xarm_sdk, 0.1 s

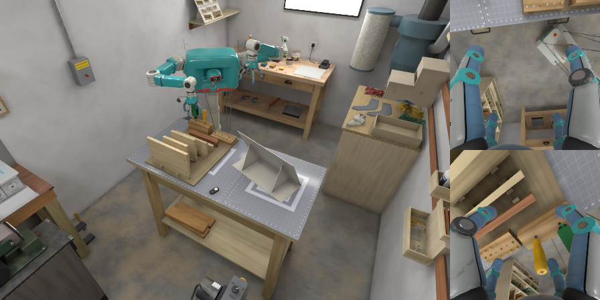R 471 -186 1197, -1 0 -100, -87 49 1, 101, tips 0 -56 123, 58 0 123, 0 58 123, -58 0 123. L 444 225 1406, 0 0 -100, 0 -100 0, 126, tips 0 73 123, 73 0 123, 0 -73 123, -73 0 123. Base. Camera 2042 -179 2123, -77 11 -63, 14 99 0
right.set_servo_cartesian([470.8, -185.8, 1196.5, 179.6, 0.0, -119.7])
right.set_gripper_position(680)
right.move_thumb(0.0, -55.9, 123.2)
right.move_index(58.4, 0.0, 123.2)
right.move_middle(0.0, 58.5, 123.2)
right.move_ring(-58.5, 0.0, 123.2)
left.set_servo_cartesian([443.6, 225.3, 1406.2, 180.0, 0.1, 0.0])
left.set_gripper_position(850)
left.move_thumb(0.0, 72.7, 123.1)
left.move_index(72.8, 0.0, 123.1)
left.move_middle(0.0, -72.8, 123.1)
left.move_ring(-72.8, 0.0, 123.1)
base.move(0.0, 0.0, 0.0)

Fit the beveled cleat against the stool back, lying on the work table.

right.set_servo_cartesian([475.7, -188.3, 1153.0, 179.9, 0.6, -103.7])
right.set_gripper_position(612)
right.move_thumb(0.0, -49.9, 123.2)
right.move_index(53.4, 0.0, 123.2)
right.move_middle(0.0, 53.5, 123.2)
right.move_ring(-53.5, 0.0, 123.2)
left.set_servo_cartesian([443.4, 225.4, 1406.2, 180.0, 0.1, 0.0])
base.move(0.3, 0.0, 0.0)
